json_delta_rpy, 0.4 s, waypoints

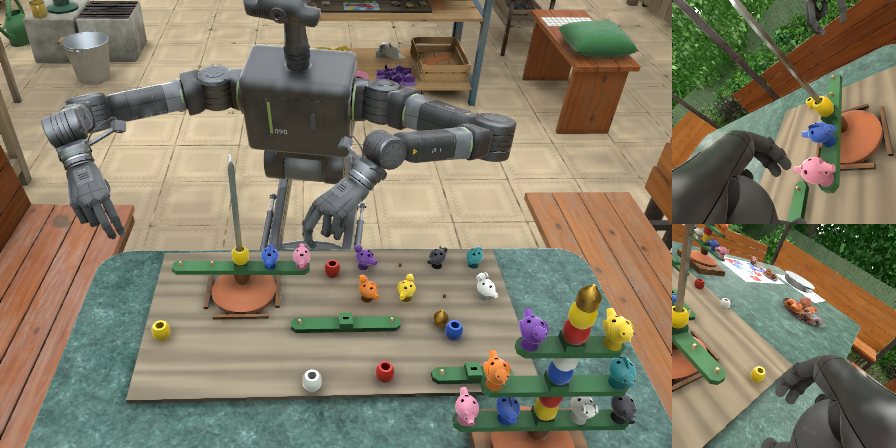R 595 -292 185, 6 24 -97, 85 50 17, 45, tips 15 17 124, 24 76 125, 6 77 125, -10 40 66, -22 39 60. L 543 146 169, 19 -12 -97, -67 71 -22, 53, tips 15 -13 124, 24 -81 125, 6 -82 126, -10 -41 66, -22 -39 60. Base. Camera 1520 296 999, -77 -10 -63, -14 99 2

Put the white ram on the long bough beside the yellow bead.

{"right": {"position": {"x": -0.1, "y": 0.3, "z": 0.4}, "rotation": {"roll": -0.1, "pitch": 0.0, "yaw": 0.0}, "thumb": {"thumb_x": 0.1, "thumb_y": -0.1, "thumb_z": 0.0}, "index": {"index_x": 0.0, "index_y": 0.1, "index_z": 0.0}, "middle": {"middle_x": 0.0, "middle_y": 0.1, "middle_z": 0.0}, "ring": {"ring_x": 0.0, "ring_y": 0.0, "ring_z": 0.1}, "little": {"little_x": 0.2, "little_y": 0.1, "little_z": 0.0}}, "left": {"position": {"x": -20.6, "y": 143.6, "z": -29.2}, "rotation": {"roll": 11.3, "pitch": -2.2, "yaw": 7.0}, "grip": 0.56, "thumb": {"thumb_x": 0.1, "thumb_y": 0.3, "thumb_z": 0.0}, "index": {"index_x": 0.0, "index_y": -0.2, "index_z": 0.0}, "middle": {"middle_x": 0.0, "middle_y": -0.2, "middle_z": 0.0}, "ring": {"ring_x": -0.1, "ring_y": -0.1, "ring_z": -0.7}, "little": {"little_x": 0.3, "little_y": 0.0, "little_z": 0.1}}}
